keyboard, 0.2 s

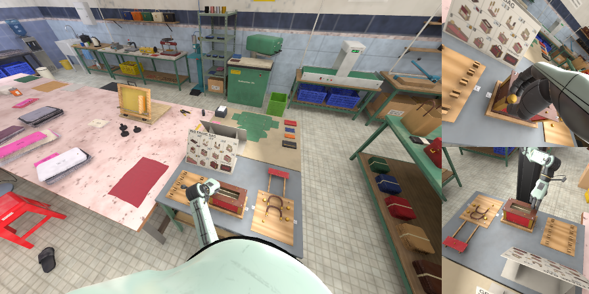R -66 853 431, 1 100 -1, 53 0 85, 30, tips 19 31 149, 31 80 150, 8 81 150, -13 50 75. Base. Head 23 46. Camera 1011, 0 72 70, 100 0 0

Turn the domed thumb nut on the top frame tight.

> q14 ring 0 -1 1
